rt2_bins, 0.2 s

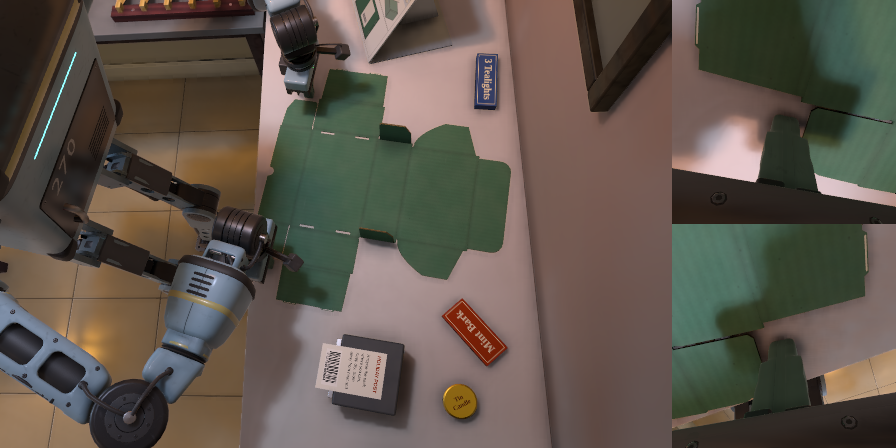R 395 -97 12, 1 -1 -100, -1 -100 1, 0. L 398 295 12, 0 0 -100, -1 -100 0, 0. Base. Camera 660 -291 1005, -14 28 -95, 98 19 -9

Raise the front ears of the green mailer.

0 128 131 128 128 128 128 254 128 125 128 128 128 128 255 128 128 128
